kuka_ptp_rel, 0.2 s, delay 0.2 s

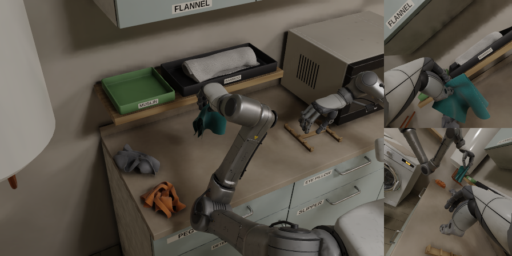R joints 56 44 -26 86 112 -80 -50, 673 -135 124, -2 37 -93, -6 93 37, 44, tips 14 21 135, 25 81 135, 7 81 136, -12 82 132. L joints 50 21 -10 124 -6 -108 29, 668 258 294, 53 13 -84, -82 -19 -54, 0, tips 17 -43 134, 25 -60 135, 6 -59 136, -12 -54 131. Torso joints 662. Base. Camera -330 543 996, 78 -18 -61, -23 -97 -1

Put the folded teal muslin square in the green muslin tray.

R: GRIP(44.3)
L: PTP_REL {A1 2.58, A2 2.03, A3 3.04, A4 -3.56, A5 3.53, A6 -0.01, A7 -1.89}
